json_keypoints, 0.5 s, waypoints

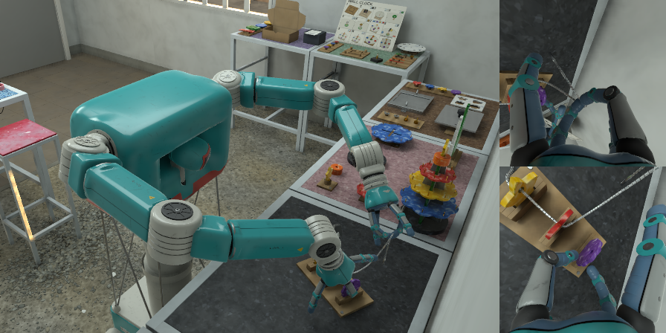R 623 -42 60, 22 41 -89, 88 -48 0, 22, tips 0 -18 123, 96 0 108, 0 18 123, -96 0 108. L 679 103 133, 60 -47 -65, 62 78 2, 0, tips 0 4 112, 75 0 121, 0 -4 113, -75 0 122. Base. Camera 796 -757 817, -45 72 -53, 84 55 3
{"right": {"points": [596.3, -91.1, 166.0, 604.4, -32.2, 59.7, 641.4, -52.3, 59.7], "thumb": [0.0, -17.7, 123.1], "index": [95.9, 0.0, 108.5], "middle": [0.0, 17.9, 122.8], "ring": [-95.8, 0.0, 108.4]}, "left": {"points": [606.2, 158.9, 210.2, 684.9, 110.5, 132.9, 672.4, 94.9, 132.5], "thumb": [0.0, 3.8, 112.1], "index": [75.5, 0.0, 121.5], "middle": [0.0, -4.4, 112.9], "ring": [-75.1, 0.0, 121.8]}, "base": [0.0, 0.0, 0.000]}

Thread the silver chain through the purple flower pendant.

{"right": {"points": [596.7, -88.1, 162.6, 607.1, -31.4, 55.8, 639.9, -49.3, 56.0], "thumb": [0.0, -13.7, 123.1], "index": [95.2, 0.0, 109.3], "middle": [0.0, 14.9, 122.7], "ring": [-95.9, 0.0, 108.3]}, "left": {"points": [606.2, 158.9, 209.8, 684.9, 110.5, 132.5, 672.4, 94.9, 132.2], "thumb": [0.0, -3.6, 106.1], "index": [75.6, 0.0, 121.4], "middle": [0.0, 6.9, 104.7], "ring": [-75.2, 0.0, 121.8]}, "base": [-0.1, 0.0, 0.000]}
